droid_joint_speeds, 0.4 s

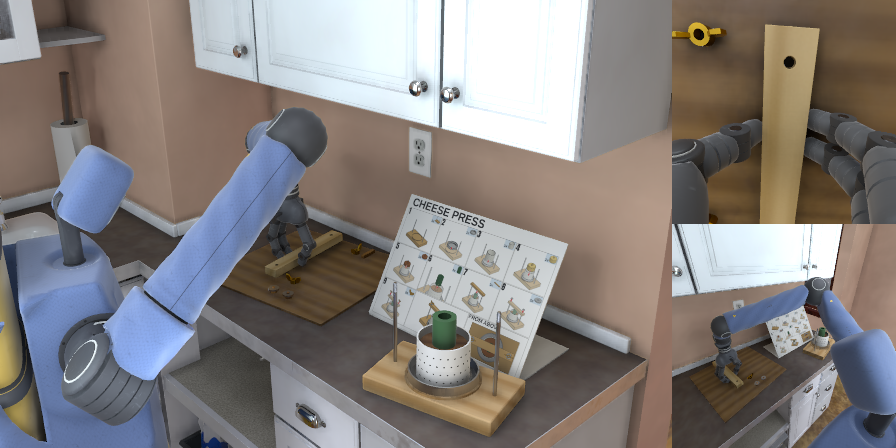R joints 131 -9 -107 92 -62 37 78, 613 323 947, 4 3 -100, -46 89 0, 36, tips 0 -30 176, 15 29 178, -15 28 178. Torso joints 447. Base. Camera 30 -1475 1826, 34 86 -39, 93 -38 -3

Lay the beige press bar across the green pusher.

[0.04, 0.02, 0.01, 0.00, -0.02, 0.05, -0.02, 0.88, 0.000, 0.031, -0.015, 0.000, -0.025, -0.008, 0.000, -0.026, -0.010, 0.000, 0.000, 0.000, 0.000]
